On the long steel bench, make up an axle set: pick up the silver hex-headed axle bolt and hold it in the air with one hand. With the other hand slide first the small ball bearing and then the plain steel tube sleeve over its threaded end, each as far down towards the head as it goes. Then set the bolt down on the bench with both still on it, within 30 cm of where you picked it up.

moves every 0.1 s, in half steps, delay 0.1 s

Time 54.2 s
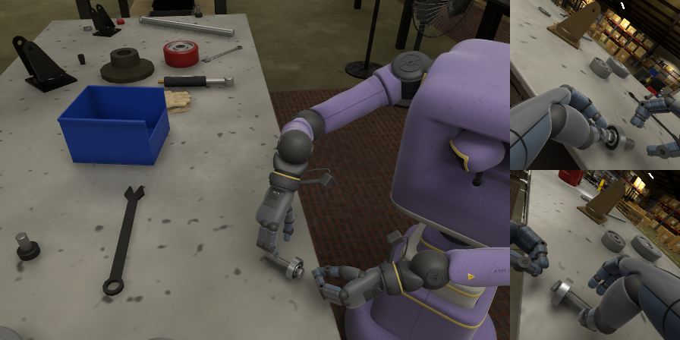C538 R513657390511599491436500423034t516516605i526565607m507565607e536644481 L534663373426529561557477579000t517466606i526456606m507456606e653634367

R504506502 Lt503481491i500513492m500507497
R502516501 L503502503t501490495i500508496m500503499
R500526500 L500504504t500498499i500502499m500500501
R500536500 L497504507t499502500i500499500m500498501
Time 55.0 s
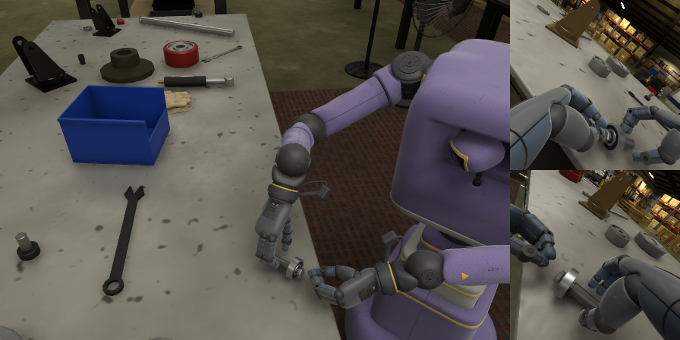C538 R512666390511599491436500423034t516516605i526565607m507565607e538647483 L531664375426528561557478579000t516465604i526457606m507457606e650634369

R504510500t500505500i500494500m500494500 L503502503i500501500e494494504
Rt500504500i500494500m500494500 Lt500499500e497496501
Rt500504500i500494500m500494500 Le498496499
Ri500500499m500494499 Le498494499
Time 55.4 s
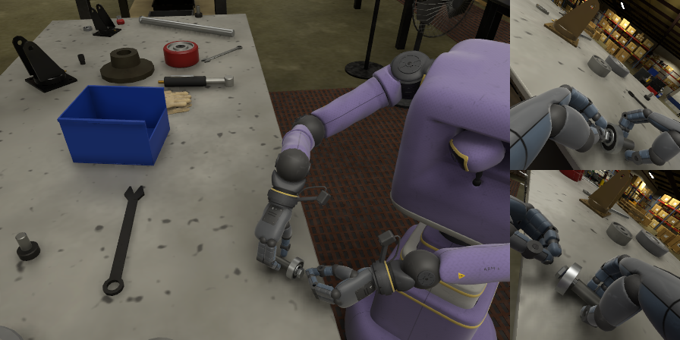C538 R512668390511599491436500423022t517521605i526559607m507559607e538648483 L531665375426528561557478579000t517465604i526457606m507457606e650634370

Rt500503500m500494499 Le498494499
Rt500499500i500503500m500494500 Le498494499
Rm500495500 Le498494499
Le498494499
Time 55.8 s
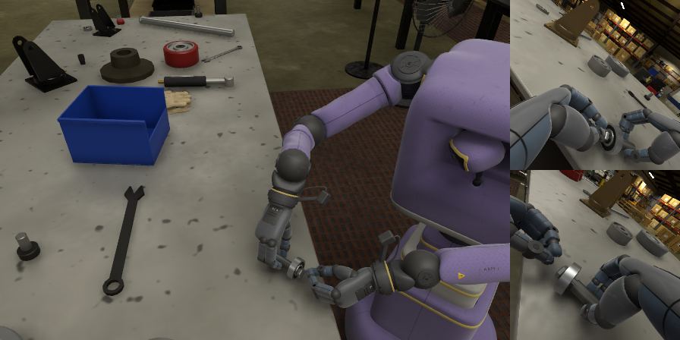C538 R513668390511599491436500423017t517523606i526556607m507556607e538648483 L531665375426528561557477579000t517465605i526457606m507457606e650634370

Rm500494500 Le498494499
Lt499499500i500502499e498494499
Le498494499
Rm500494499 Le498494499
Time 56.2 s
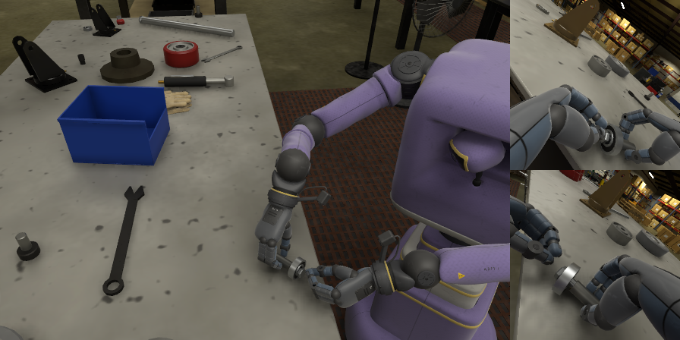C538 R513668390511599491436500423018t517521606i526555607m507555607e538648483 L531665375426528561557477579000t517465605i526457606m507457606e650634370

Le498494499
Le498494499
Le498492499
Le498492499
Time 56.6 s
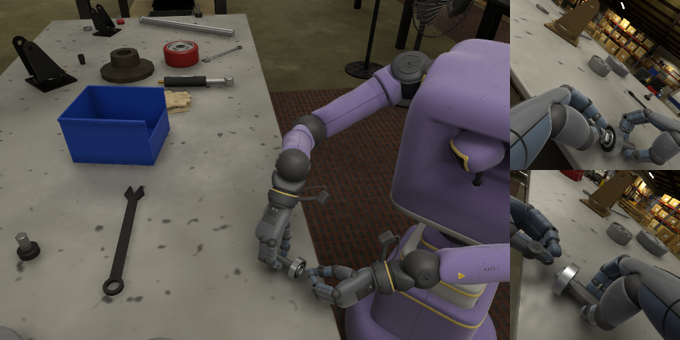C538 R512668390511599491436500423018t517521606i526555607m507555607e538648483 L531665375426528561557477579000t516465605i526457606m507457606e650634370

Rm500496500 Le498494499
Rt501511498i500493497m500496498 Le498494499
Rt502520494i500487494m500492497 Le498494499
Rt503525491i500483492m500490496
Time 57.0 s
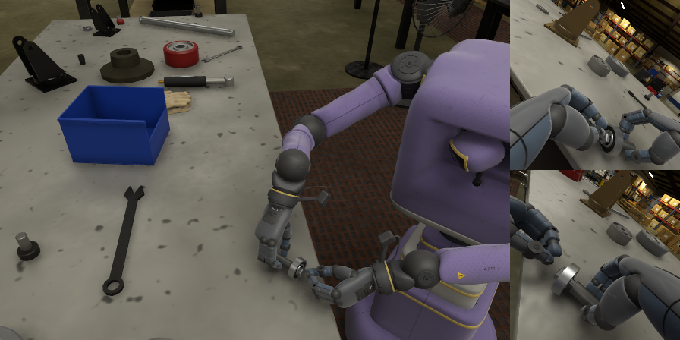C538 R513668390511599491436500423016t517522606i526554607m507554607e538648483 L531665375426528561557477579000t516465605i526457606m507457606e650634370

hold
Ri500483492
L506500502
hold
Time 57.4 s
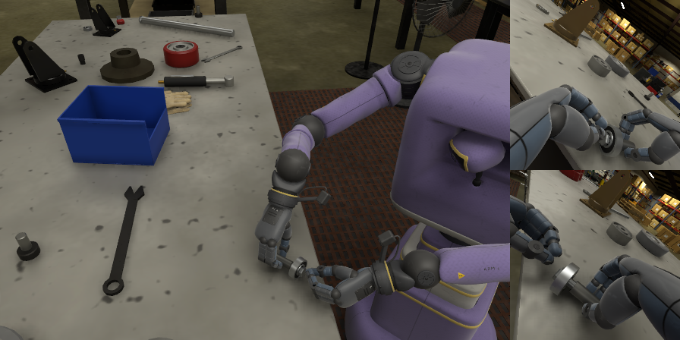C538 R513668390511599491436500423012t516525605i526553606m507553606e538648483 L531665375426528561557477579000t516465605i526457606m507457606e650634370

hold
hold
L505500504
L501502507
L498502510
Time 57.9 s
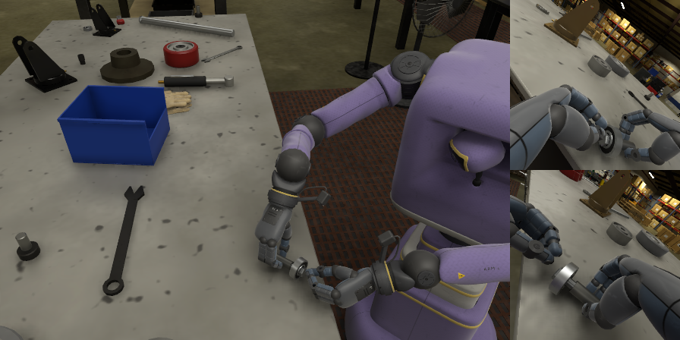C538 R513668390511599491436500423012t516525605i526553606m507553606e538648483 L530665375426528561557477579000t516465605i526457606m507457606e649633370

L497500512e489492511
L498500510e490494509
L498502510e489498511
L498502510e489500511
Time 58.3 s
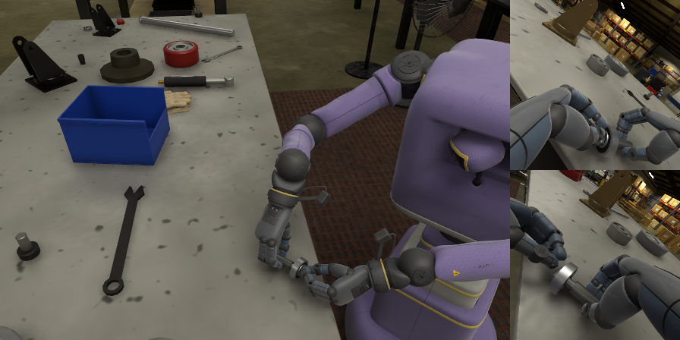C538 R512668390511599491436500423012t517525605i526553606m507553606e538648483 L529665376426528561557477579000t516465605i526457606m507457606e648633373

L497500512e492498510
L498500510e490500509
L495500511e491502511
L496500509e490502513
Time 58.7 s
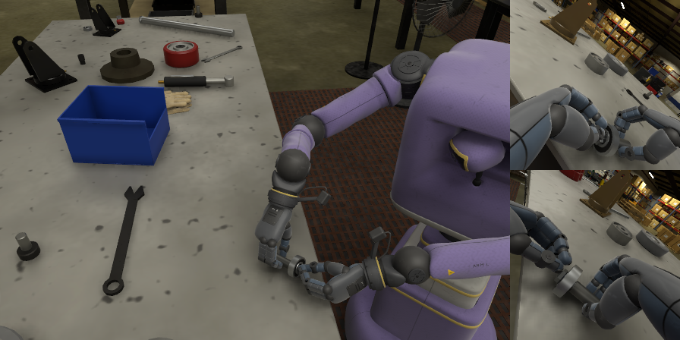C538 R513668390511599491436500423012t516525605i526553606m507553606e538648483 L527665378426529561557478579000t516465605i526457606m507457606e646634375

L498502510e490502513
L507500503t500495498i500504498m500501499e502496496
Lt501486494i500510495m500505498
L508500501t503478489i500515491m500508496
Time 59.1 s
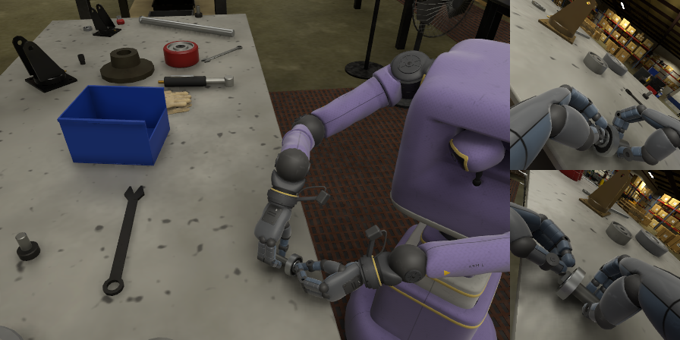C538 R512668391511599491436500423012t516525605i526553606m507553606e538648483 L526665379426528561557478579000t516465605i526457606m507457606e645634376

Lt503479490
hold
hold
L513500499
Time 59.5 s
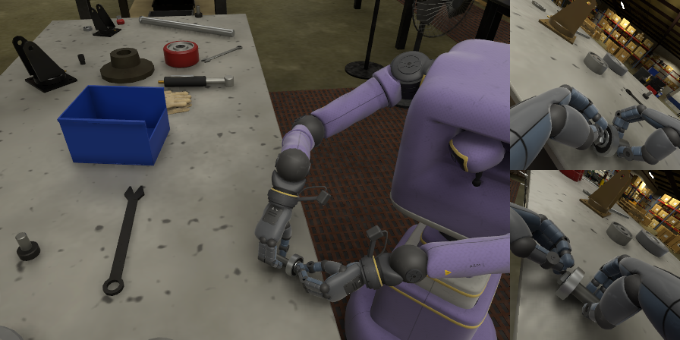C538 R512668390511599491436500423012t516525605i526553606m507553606e538649483 L526665379426528561557477579000t517462604i526458605m507458605e645634376

Rt502517495i500487495m500493498 L518498494t501488495i500509495m500504498
Rt501506498i500496498m500498499 L516498493t500495498i500504498m500501500
Rt500499500i500501500m500501500 Lt500503500i500499500m500498501
Rt500497500i500503500m500503500 Li500499500m500498501
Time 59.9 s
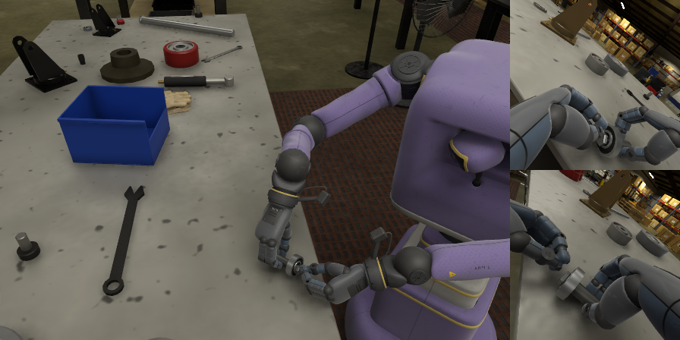C538 R513668390511599491436500423013t516525605i526553607m507553607e538649483 L528665377426528561557478579000t517463604i526458606m507458606e647635374

Rt500495500i500505500m500505500
Rt501489500i500513500m500513500
Rt501491500i500511500m500510500
Rt501495500i500507500
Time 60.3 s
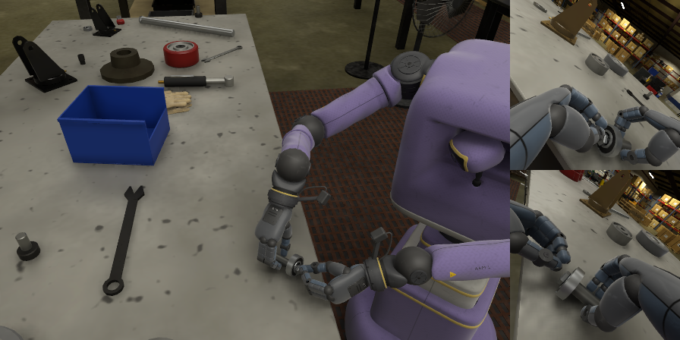C538 R513668390511599491436500423024t516519605i526559607m507559607e538649483 L528665377426528561557477579000t517465604i526457606m507457606e647635374

hold
hold
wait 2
R504488502t500494501i500506500m500506500 L512492498
R504472502t500493501i500507500m500507500 L520480493t500505501i500495501m500493501
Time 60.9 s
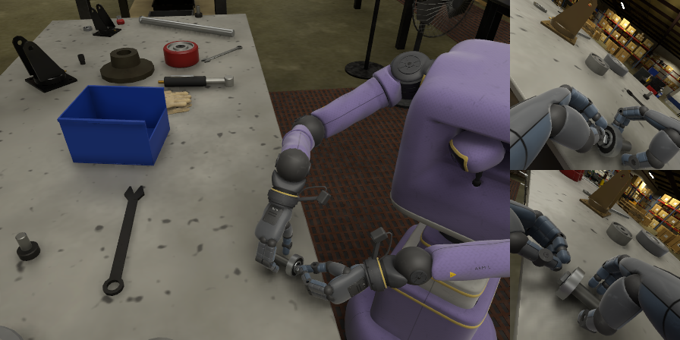C538 R513668390511599491436500423037t517514605i526566607m507566607e538649483 L528665377426528561557477579000t517465604i526457606m507457606e647635374

R502446501t500494500 L531462482t500516501i500483501m500487501
R503424499 L540448475t500522501i500478501m500478501
R504412500 L547440470t500519501i500480500m500483500
R504418502 L544444471m500487499
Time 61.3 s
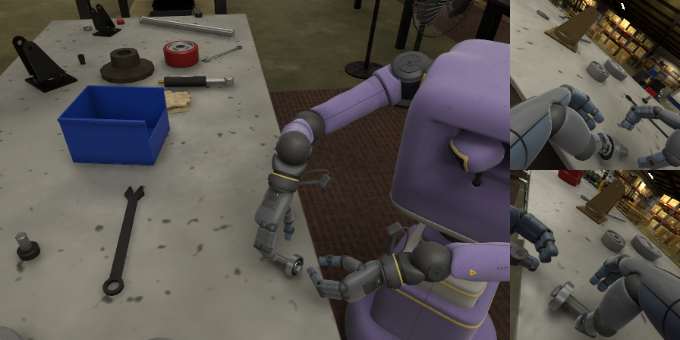C538 R513655390511599490436500423049t517508606i526573607m507573607e536644481 L534656372426528561556477579025t517481605i526440608m507440608e653634367

R502438501 L534458479t500505500
R502462501 L522474489t500501500i500498499m500498499e514468482
R504484502 L512488498e506476492
L506496502500502500500e501486498
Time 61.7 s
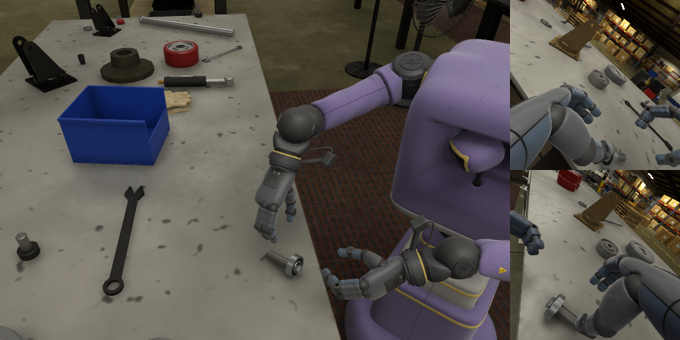C538 R513643390511599491436500423050t517507605i526573607m507573607e535638478 L539648368426529561557477579040t517488605i526432607m507432607e660629360

hold
hold
R502500501
hold
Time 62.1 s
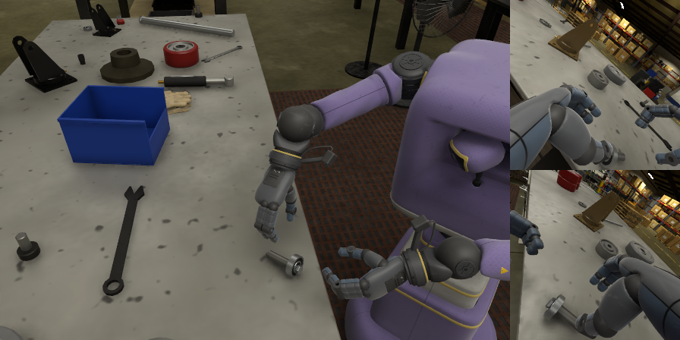C538 R513643390511599491436500423050t517507605i526573607m507573607e535637478 L539648368426528562557477579040t517488606i526432606m507432606e660627359

hold
hold
hold
hold
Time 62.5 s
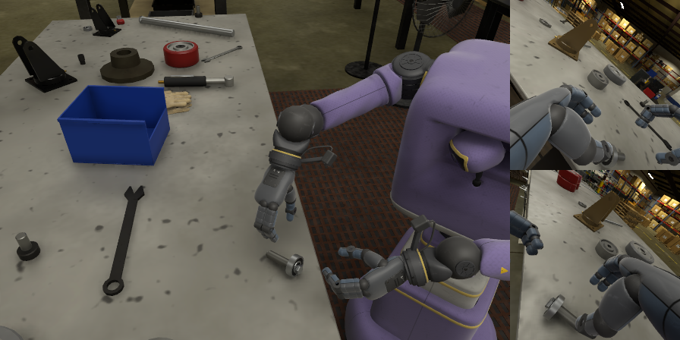C538 R513643390511599491436500423050t517507605i526573607m507573607e535637478 L539648368427528562557477579040t517488606i526432606m507432606e660627359

hold
hold
hold
hold
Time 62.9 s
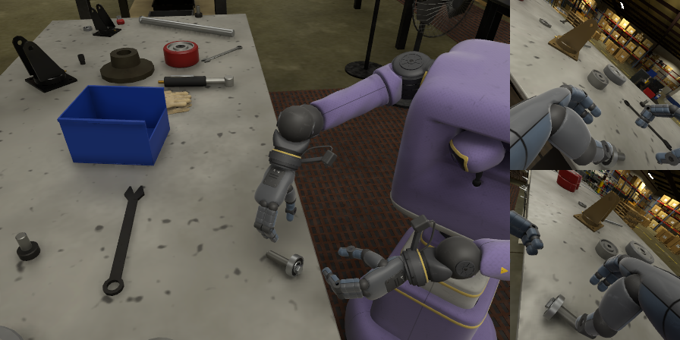C538 R513643390511599491436500423050t517507605i526573607m507573607e535637478 L539648368427528562557477579040t517488606i526432606m507432606e660627359

done
